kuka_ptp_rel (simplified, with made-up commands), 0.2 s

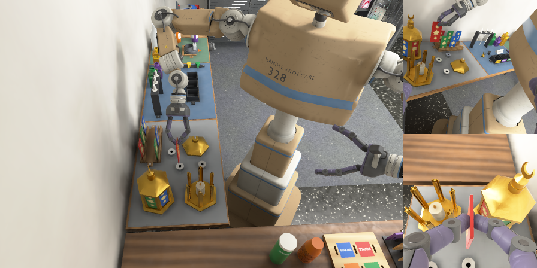R joints 44 82 -69 131 -24 -24 172, 400 -305 275, 61 36 -70, 52 -85 3, 0, tips 0 -6 145, 0 8 146. L joints 30 63 -12 122 -68 42 170, 291 183 444, -11 -93 -36, -92 -5 39, 126, tips 0 75 146, 0 -74 147. Torso joints 675. Base. Camera 886 114 1074, -54 -35 -77, -53 85 0

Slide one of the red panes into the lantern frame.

R: PTP_REL {A1 -20.12, A2 -7.21, A3 27.01, A4 -0.50, A5 -10.70, A6 -3.03, A7 0.72}
R: GRIP(0.1)
L: PTP_REL {A1 -0.08, A2 0.00, A3 0.03, A4 0.04, A5 0.02, A6 -0.02, A7 -0.02}
